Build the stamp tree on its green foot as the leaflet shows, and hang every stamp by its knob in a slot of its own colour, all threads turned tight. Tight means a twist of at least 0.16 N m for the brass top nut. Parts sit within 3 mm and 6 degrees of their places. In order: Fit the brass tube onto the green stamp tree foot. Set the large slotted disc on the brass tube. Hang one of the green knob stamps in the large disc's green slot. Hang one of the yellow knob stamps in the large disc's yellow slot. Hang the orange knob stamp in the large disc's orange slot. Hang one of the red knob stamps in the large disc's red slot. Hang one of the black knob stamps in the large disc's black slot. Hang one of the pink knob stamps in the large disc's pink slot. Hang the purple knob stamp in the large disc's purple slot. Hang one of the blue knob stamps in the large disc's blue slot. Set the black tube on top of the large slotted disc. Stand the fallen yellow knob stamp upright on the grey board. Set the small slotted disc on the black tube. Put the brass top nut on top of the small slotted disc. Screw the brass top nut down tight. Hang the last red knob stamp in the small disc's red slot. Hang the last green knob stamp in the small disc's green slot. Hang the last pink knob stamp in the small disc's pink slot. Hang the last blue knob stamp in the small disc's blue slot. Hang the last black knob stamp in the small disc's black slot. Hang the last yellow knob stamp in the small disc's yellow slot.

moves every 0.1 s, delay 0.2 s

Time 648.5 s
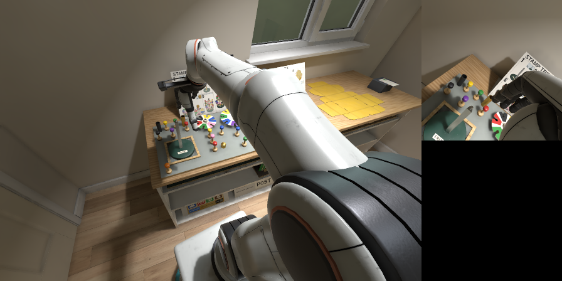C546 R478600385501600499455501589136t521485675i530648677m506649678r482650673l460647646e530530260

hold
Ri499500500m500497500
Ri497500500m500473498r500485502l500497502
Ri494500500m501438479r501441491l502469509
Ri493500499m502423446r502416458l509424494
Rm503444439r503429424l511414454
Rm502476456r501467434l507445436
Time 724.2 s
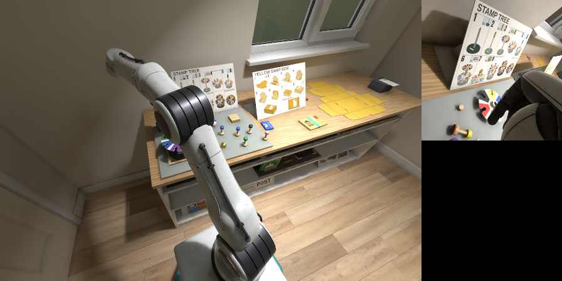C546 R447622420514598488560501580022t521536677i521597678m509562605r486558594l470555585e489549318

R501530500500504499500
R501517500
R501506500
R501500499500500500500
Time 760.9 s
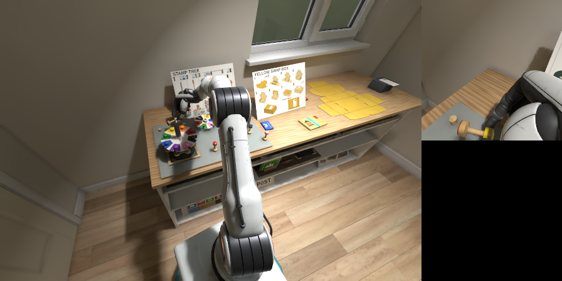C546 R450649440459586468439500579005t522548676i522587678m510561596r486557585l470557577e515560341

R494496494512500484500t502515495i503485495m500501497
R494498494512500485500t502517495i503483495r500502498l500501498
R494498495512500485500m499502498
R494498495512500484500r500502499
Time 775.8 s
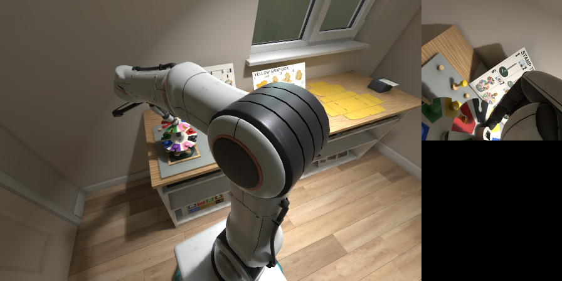C546 R462612394542590512474499597009t523544677i523586679m510564589r485560580l469559572e518529282

hold
hold
R501503499
R501507499
R500508500
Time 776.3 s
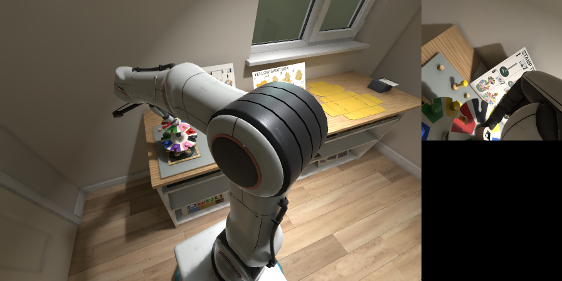C546 R461613395542590512474499597009t523544677i523586679m510564589r485560580l469559572e517530283

R500507500t502516495i502484495
R501504499t501506499i501495499
R501502499t501500500i500501500
Rt501499500i500501500
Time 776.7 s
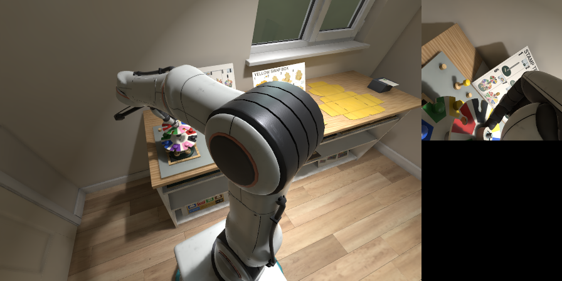C546 R461616395542590512474499597010t522544677i523586679m510564589r485560580l469559572e517530283

Rt501498500i500502500
Rt501498500i500502500
Rt501495500i499507499m500499502r500499502l500499502
Rt501490500i499511499m500500503r501496504l500500504
Rt500490500i498511499m500498510r500498508l500499505
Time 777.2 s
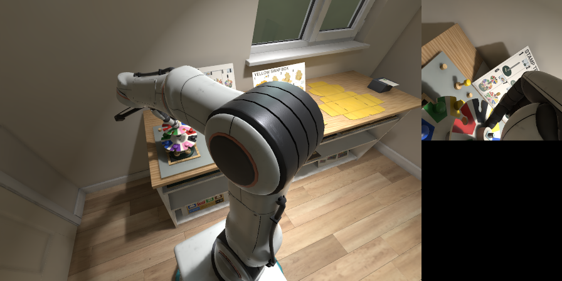C546 R461616395542590512474499597013t522542677i523588679m510564589r485560580l469559572e517530283

Rt500491500i499505500m500499506r500499506l502497508
Rm499499511r500500504
Rt500503500m499500508r500500507l501498506
Rt500511499i501493499m499500505r500500504l500500502
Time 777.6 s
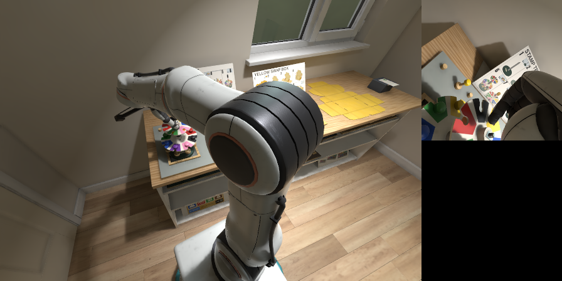C546 R461616395542590512474499597026t522533677i521599678m510562596r486557586l468558577e517530283

Rt501518497i502486497m500501497r500501499l500501498
Rt502521495i503481495m500500495r500500496l501501496
R501498500t502514497i502487497m500500497r500500497
R501492500t501506499i500496499m500499500r500499500l501500500
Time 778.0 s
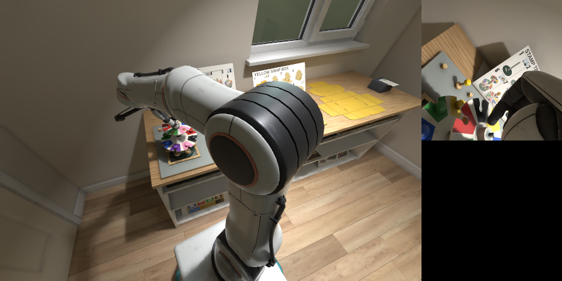C546 R461616394542590512474499597020t521537676i522596678m509561604r486557592l469556583e517530283

R502486500t500497501i499504501m500500503r500500503l500500502
R508483501500501500500t499491502i498509502m500499505l500498504
R516485501t499490501i498510502m500500503r500500503
R522491501500501500500i499506501m500501503r500500503l500500502
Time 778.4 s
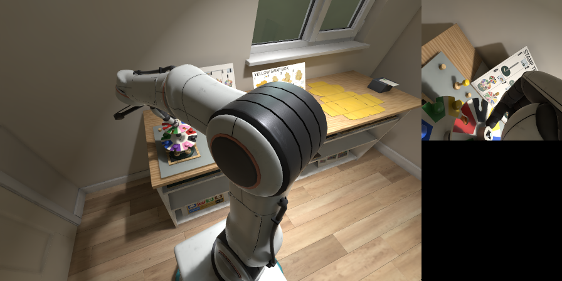C546 R462614394542590512475499597009t522544675i523589676m509561600r486557589l470557581e518529283

R526499501500502500500t500498500l500500501
R533510501
R539519502500502500500
R544525502500503500500
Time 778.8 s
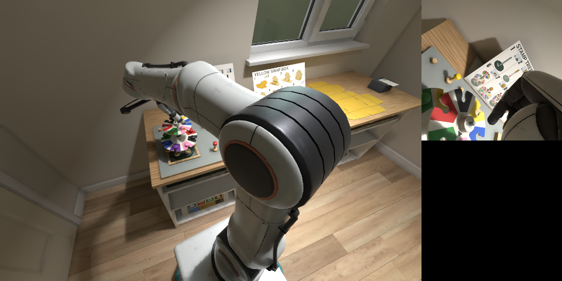C546 R470610395542590511477499597024t521535676i522598678m509562605r486557593l469555584e521529279

R546527502500503500500
R547528502500502500500
R546528502500502500500
R546528502500503500500
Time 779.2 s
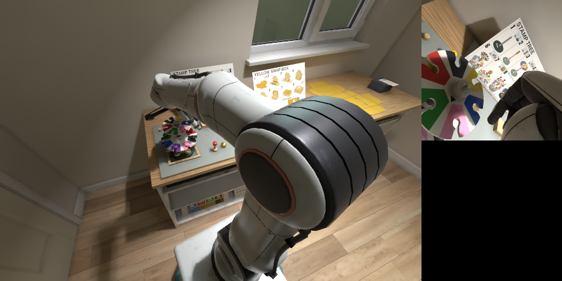C546 R486619396542590509480500598023t521535676i522598678m509562605r486557594l469555585e525529275

R545527502500503500500
R543526502500502499500
R539524502501502499500
R529517501
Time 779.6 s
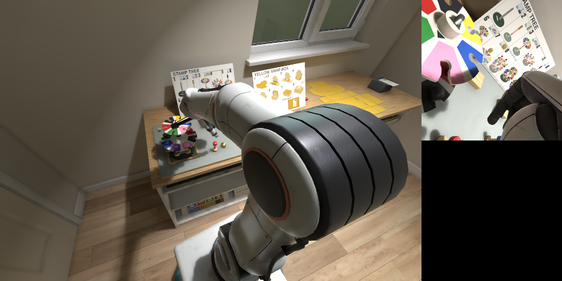C546 R508633397541591506484501599023t521535676i522598678m509562605r486557594l469555585e525529273

R517510501
R507503501500501499500
hold
hold
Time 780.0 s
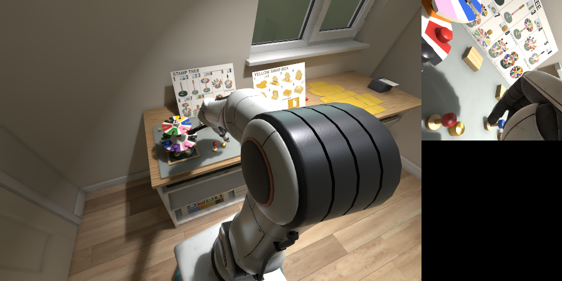C546 R521641398541591506485500599023t521535676i522598678m509562605r486557594l469555585e525529274

hold
hold
R499506500
R498513501
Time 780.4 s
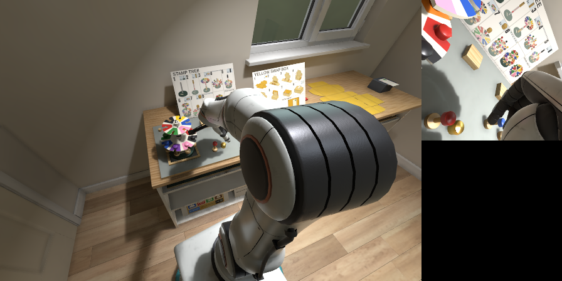C546 R522641398542591505486501599023t521535676i522598678m509562605r486557594l469555585e525529275

R496522503
R495528504
R495532504
R495528504t501503500i500498500
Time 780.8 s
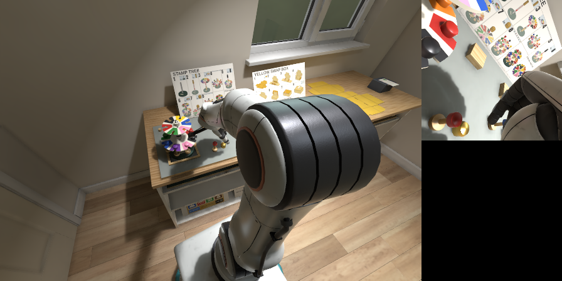C546 R521646399542591505486501599023t521535676i522598678m509562605r486557594l469555585e524529279

R497522502t501505500i500495500
R498516501t500505500
R500507500t500504500i500495500
Rt500503500i500495500
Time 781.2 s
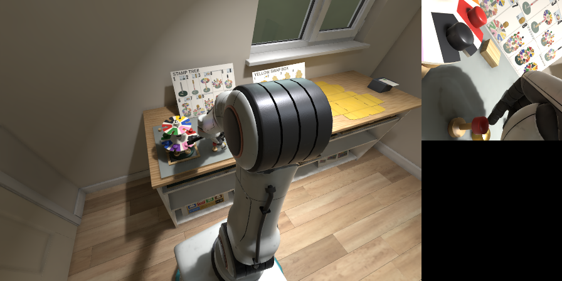C546 R519659400542590504487502599020t522538676i522597678m509562605r486557594l469555585e521530290

Rt500503500i500495500
Rt500503500i500495500
Rt499500500i500499500
Rt500505499i500494498m500500499r500500499l501501499
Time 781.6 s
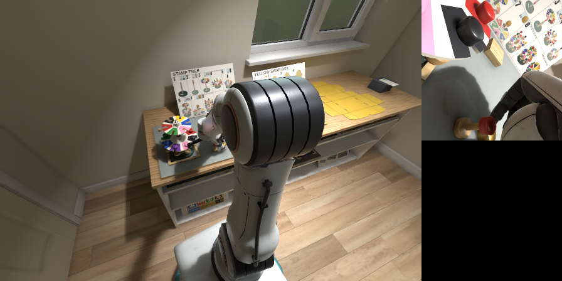C546 R518661400542591505486501599013t522542677i522591678m509562605r486557594l469555585e520530291

R500498499t501510497i502489496m500500495r500500496l501501496
R500493500t502515496i502485496
R498485500501499500500t502516496m500500495r500500496l501501496
R493473499501497500500t502516496i502486496m500500496r500500496l501501496
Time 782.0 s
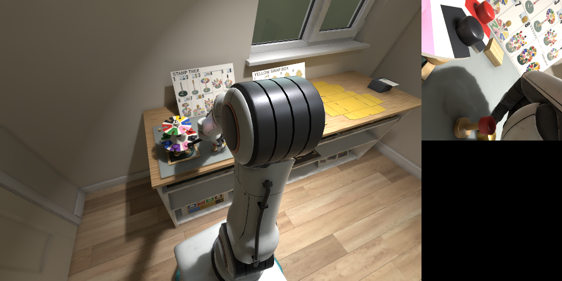C546 R518661400542591505486501599011t521543677i522588678m509562604r486557592l470556583e520530291

R487462498500494500500i502485495m500500496r500500496
R481454498499492500500t501516495m500500496r500501496l500501497
R478452497499491500500m500500496r500501496l500501497
R476452497500491500500t502517495m500500496r499501496l500501497
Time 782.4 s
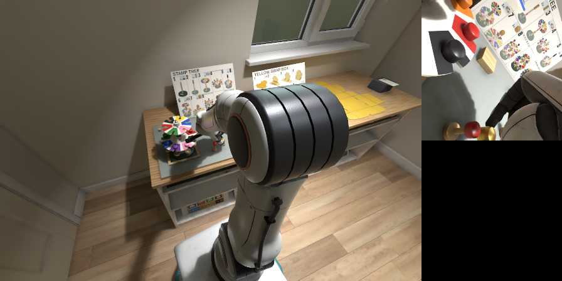C546 R515650400542590508482500598010t522543676i522588678m509562598r486557587l470557578e522529283

R475450498500490501500m500500496r499501496l500501497
R476452498499490501500m500500496l500501497
R474452497499490500500
R468457496499489500500m500501498r500502499
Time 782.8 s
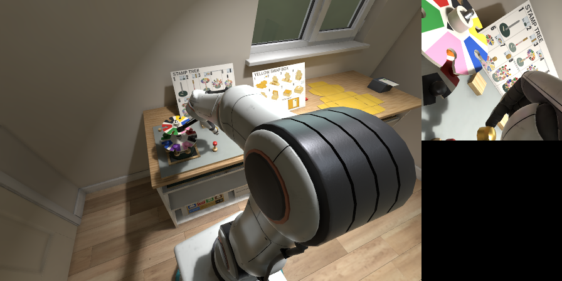C546 R505630400541590514468500595010t521544676i522588678m509563593r486558582l470558574e526529271

R461464497499489501500
R455474497499489501500
R451483496499489501500r499502499
R452492496500490501500
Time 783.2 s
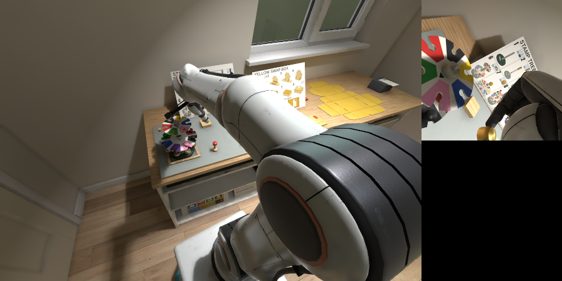C546 R494613399539590519455500589010t521544676i522588678m510563590r486559580l469559572e528529267

R456497497500492501500
R468500497500494501500
R480500498500496501500
R491499499
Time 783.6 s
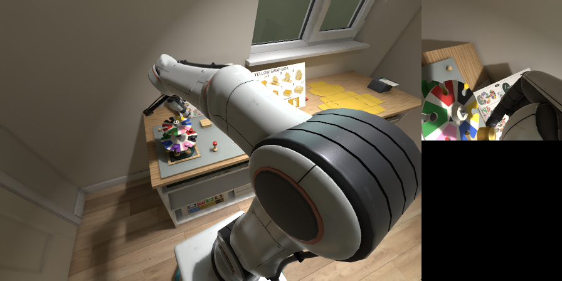C546 R471607397535590525441501581010t521544676i522588678m510564589r485561580l469559572e527529271

hold
hold
hold
R496501496
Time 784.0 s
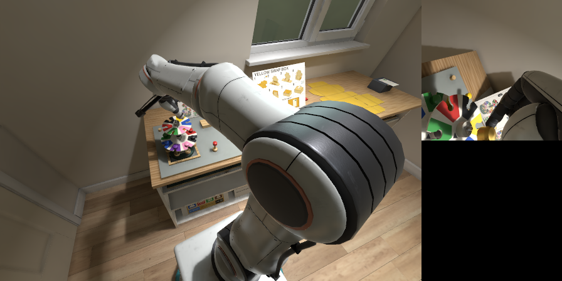C546 R466607397534590526439500579010t521544676i522588678m510564589r485561580l469559572e526529273

R492502493
R491505492
R492507493
R496508495
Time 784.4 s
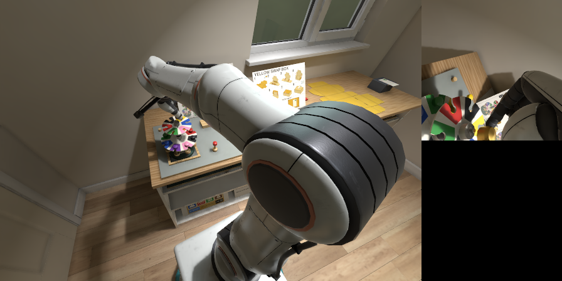C546 R464608396534591526439500579010t521544676i522588678m510564589r485561580l469559572e526529273

R499506498
R500503499
hold
R501500499
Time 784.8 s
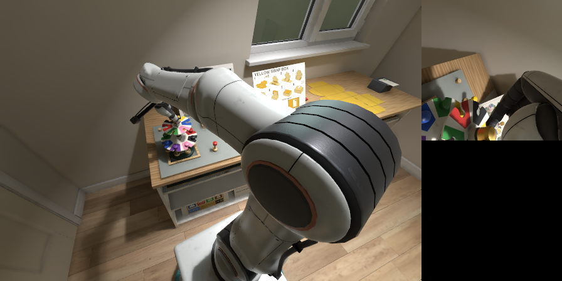C546 R462611394534590526439500579010t521544676i522588678m510564589r485561580l469559572e526529273

hold
R500500499500501500500
R500500500499509500500
R499500501499518500500
R499500503500528499500
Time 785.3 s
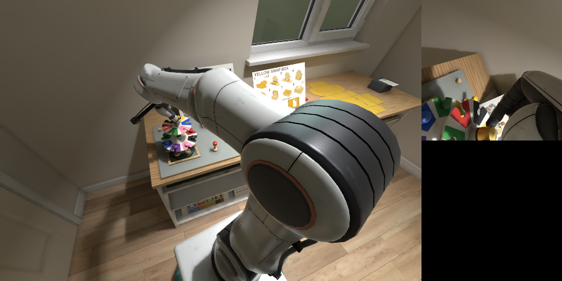C546 R462611394534591526439500579010t521544676i522588678m510564589r485561580l469559572e526529273

R499500504500535499500
R499500504500538499500
R500500504500539499500
R500500504500539499500
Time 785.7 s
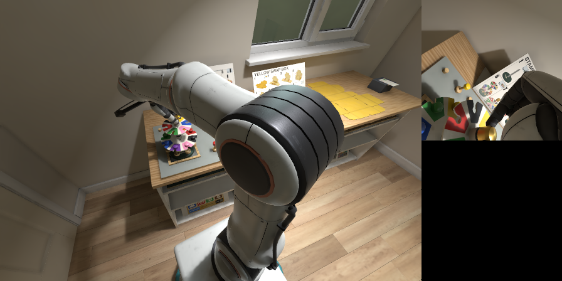C546 R461611394541591511473500596010t521544676i522588678m510564589r485561580l469559572e518529282

R501500504499538499500
R502500504499538498500
R503501504499537498500t503512497i502488497
R503501503499532499500t501504499i501496499
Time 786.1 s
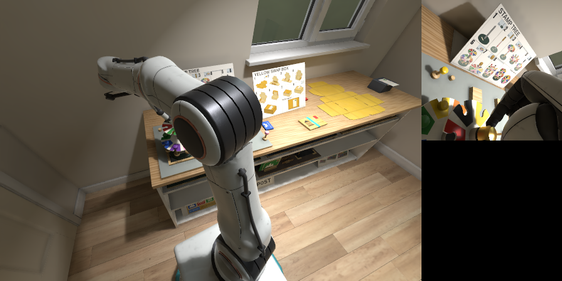C546 R462611395539591487530500595010t521544676i522588678m510564589r485561580l469559572e503534297

R502500502499524499500t500499500i500501500
R501501501499513499500t500499500i500501500
Rt500498500i499502500
R502499499t500497500i500502500
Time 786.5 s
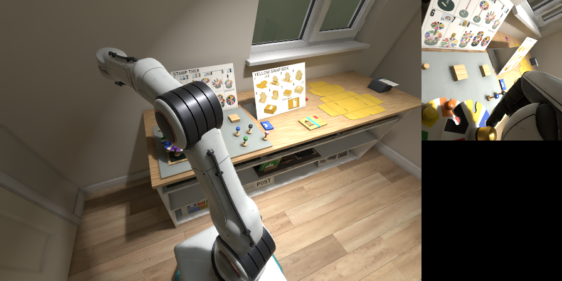C546 R462611395530591471570500571011t521543676i522589678m510564589r485561580l469559572e492543311

Rt500495500i500505500m500499502r500499502l500499502
Rt501495500i500505500m500500503r500500505
R501500499500501500500m500499510r500499506l501497507
R501499499500493500500m499499512r501495506l501498505
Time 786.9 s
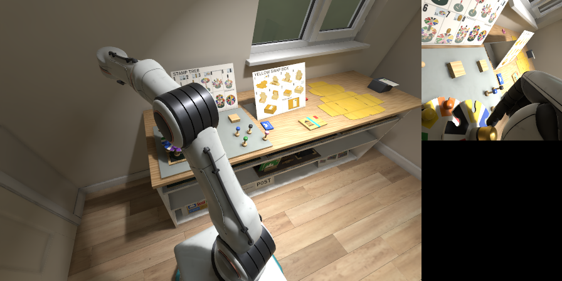C546 R462611395530590469573500569016t521540676i522592678m510563590r485561580l469559573e491544312

R500499498500479500500m500497507r501496506l502497505
R499498496500468500500m500499505r500499506l501498504
R498498495500462501500m500500503r499501505
R499498495501460502500r500500503l500500502
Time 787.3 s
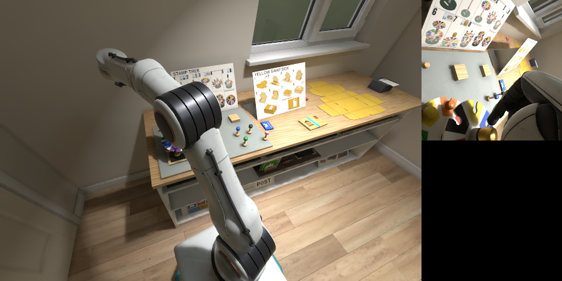C546 R462611395534590472563500578020t521537676i522597678m509561601r486556588l469556579e494542308

R500498495499459505500m499501502r500500502l501501502
R502498495497459508500
R503497496495461509500l500501502
R503497497495466508500m500501501
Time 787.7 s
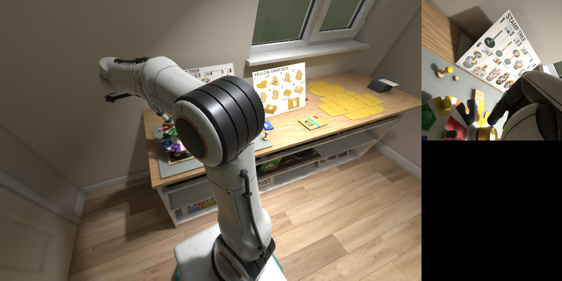C546 R461611395543590493508503600020t521537676i522597678m509561604r486557593l470555583e508532293

R503497498495470507500
R503498498494473506500
R503498499494473505500
R502498500494474503500
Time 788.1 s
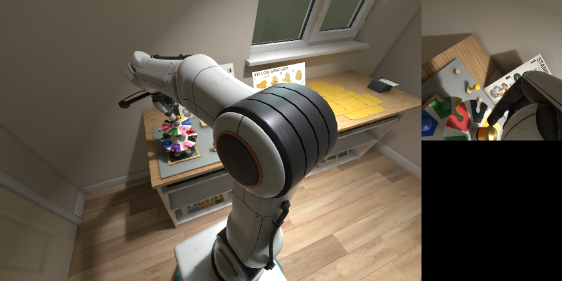C546 R461611394535594504461510592021t521537676i522597678m509562605r486557594l469555584e520529282

R502497500495475503500
R502498500494475502500
R502498500493474501500
R501499500492473500500
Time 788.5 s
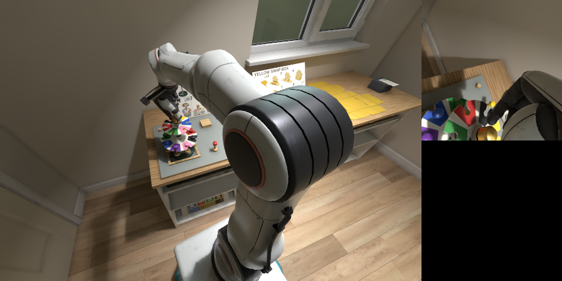C546 R462611394528596509425516564021t521537676i522597678m509562605r486557594l469555585e521529281

R501499500492469499500
R500499499492466497500
R500499499491464496500
R501499499491461494500t500503501i500496500
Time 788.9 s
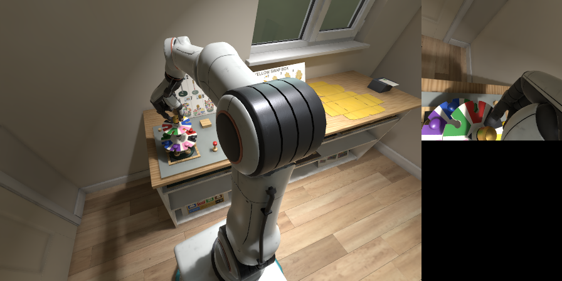C546 R462611394525596510406522525021t521537676i522597678m509562605r486557594l469555585e519530290

R501500499492457493500
R501500498494458493500t500504500i500495500
R502500497497461495500t500505500i500495500
R501499497498474498500t500505500i500495500
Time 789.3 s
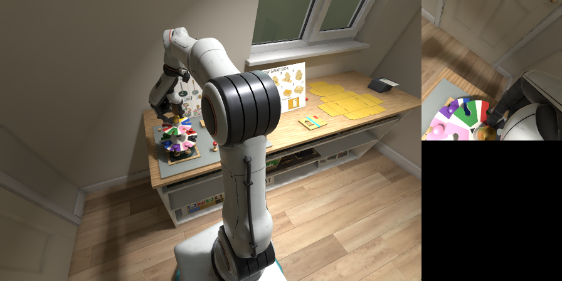C546 R462611394525596515411529466018t522539677i522594678m509562605r486557594l469555585e513535305

R500499499498501499500i500495500
R500499501499525499500t500499500i500498500
R500499502499537499500t500506498i500495498m500500499l501500499
R500500503500543500500t502513496i501489496m500500496r500500496l501501496
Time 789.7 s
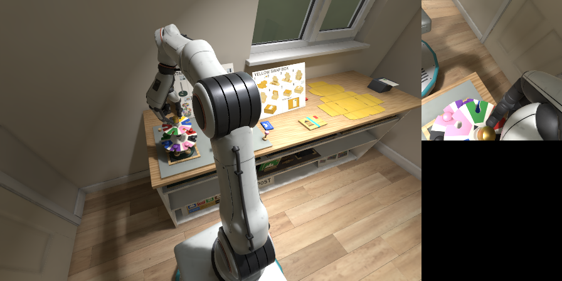C546 R462611394523595520428531438013t522542677i522590678m509562605r486557594l469555585e509538311

R500500504501544501500t502519495i502484495m500500495
R501499503501542501500m500500495r500500496l501501496
R501499503501542501500m500500496r500500496l501501497
R502499503502543500500m500500496r500500496l501501497
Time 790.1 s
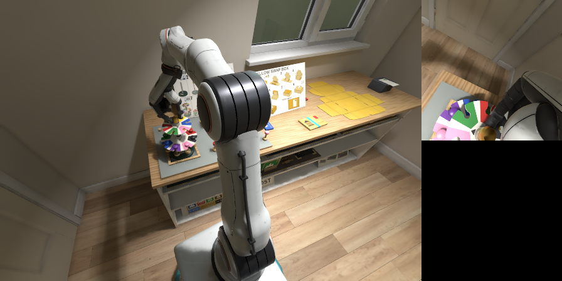C546 R462611394532595502406532490012t522542677i522588678m509562602r486557590l470556581e512536306

R503499503502542500500m500500496r500501496l500501497
R503499502502540500500m500500496r500501496l500501497
R503499502502539500500m500500496r500501496l500501497
R504499501501539500500m500500496r499501496l500501497
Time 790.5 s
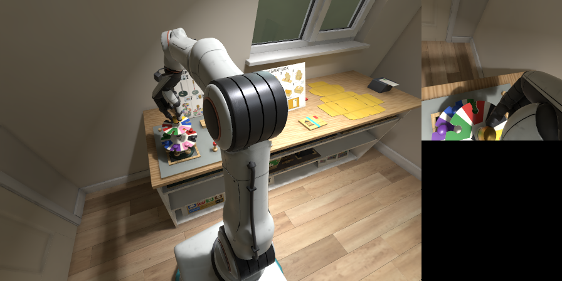C546 R462611395527595482419532549011t521543677i522588678m509563597r486558586l470558577e515533299

R504499501501539500500m500500496l500501497
R504500501501539499500m500501496r499502498
R504500500501540499500
R505500500500542499500
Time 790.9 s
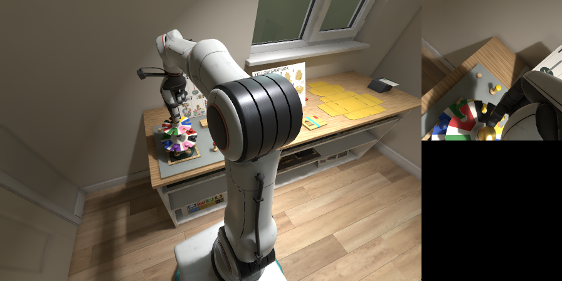C546 R462611395514595472455532583011t521543677i522589678m509563593r486559582l469559574e516531293

R505500499500544499500r500502499
R505500498500545499500
R505500497499548499500
R504500497499552499500
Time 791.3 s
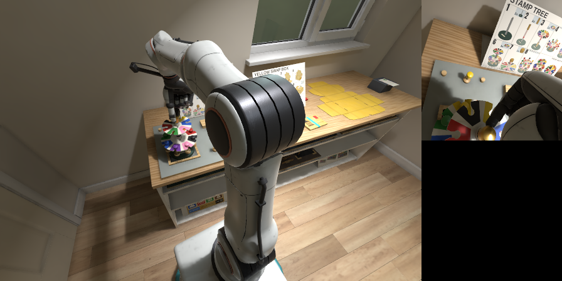C546 R463611395493595470521531593012t522543677i522589678m509564589r485560580l469559573e516531292

R504500496499555499500
R503500495499556500500
R502500495498556500500
R501500494498557500500
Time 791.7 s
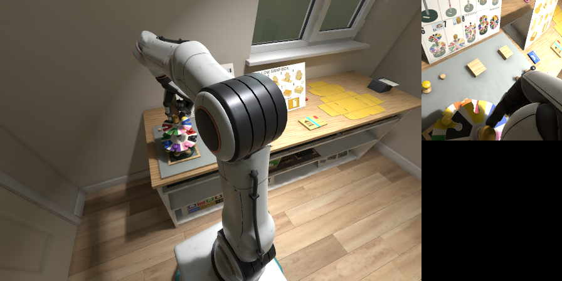C546 R463611395474595485581531550012t522543677i522589678m509564589r486561580l469559572e512532296

R500500494498557500500
R499500495498556501500
R498500495498556501500
R497500495498555501500t501515496i501486496
